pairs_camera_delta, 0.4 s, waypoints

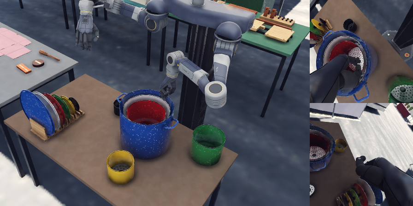R -336 -319 1557, -5 67 74, -3 74 -67, 0, tips 51 87 77, 21 100 126, 4 97 125, -13 99 123, -40 111 97. L 104 -35 1612, 36 89 29, 72 -7 -69, 21, tips 24 -75 100, 22 -110 123, 4 -113 125, -10 -38 59, -21 -37 54. Base. Camera 1345, 5 -77 -64

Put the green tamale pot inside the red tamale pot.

R: position x=-3 y=+2 z=+0 rotation rx=+0.0 ry=+0.1 rz=-0.1 thumb thumb_x=+0 thumb_y=+0 thumb_z=+0 index index_x=+1 index_y=+1 index_z=+0 middle middle_x=+0 middle_y=+0 middle_z=+0 ring ring_x=+0 ring_y=+0 ring_z=+0 little little_x=+0 little_y=+0 little_z=+0 | L: position x=-3 y=+1 z=+0 rotation rx=+0.0 ry=+0.1 rz=-0.1 grip=-1 thumb thumb_x=+0 thumb_y=+0 thumb_z=+0 index index_x=+0 index_y=-2 index_z=+0 middle middle_x=+0 middle_y=+0 middle_z=+0 ring ring_x=+0 ring_y=+0 ring_z=+0 little little_x=+0 little_y=+0 little_z=+0 | base forward=-78 left=+51 turn_left=+0.0
